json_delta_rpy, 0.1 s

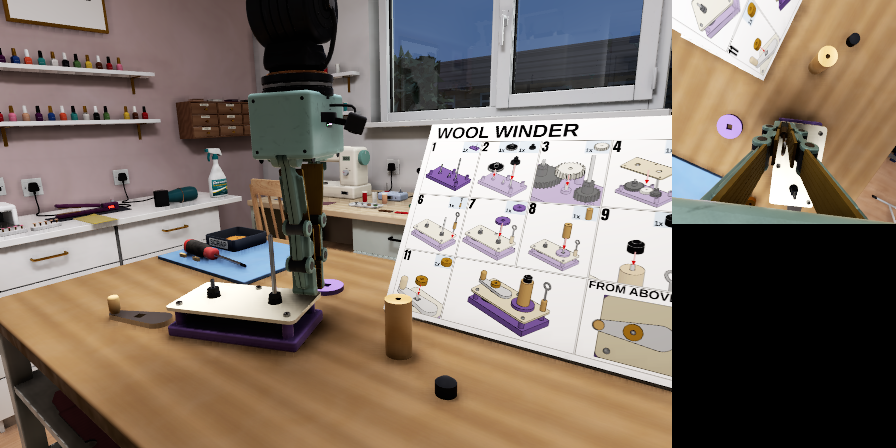R 678 27 69, 0 0 -100, -98 -18 0, 13. Base. Camera 208 -296 270, 84 49 -22, 50 -87 -4

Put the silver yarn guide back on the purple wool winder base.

{"arm": {"grip": 0.14}}
